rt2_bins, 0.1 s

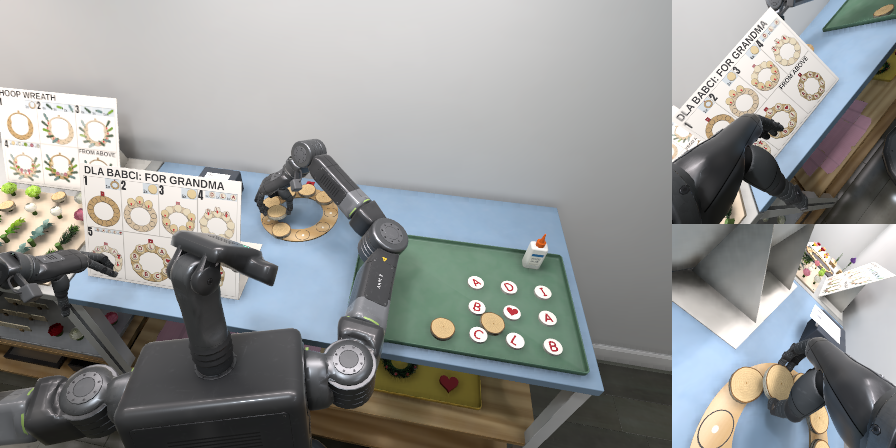R 646 -84 54, -1 0 -100, 21 98 0, 50, tips 15 13 124, 24 78 125, 6 78 125, -10 42 56, -22 42 51. L 340 310 145, 3 -3 -100, -79 61 -4, 96, tips 15 12 123, 21 -106 124, 4 -106 125, -13 -107 122, -28 -104 102. Base. Camera -246 -168 880, 70 -7 -71, -11 -99 -1

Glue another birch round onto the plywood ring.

0 130 134 127 128 128 128 163 128 128 128 128 128 128 128 128 128 128 128 128 128 128 128 128 128 128 128 128 128 0 128 128 128 128 128 128 128 128 128 128 128 128 128 128 128 128 128 128
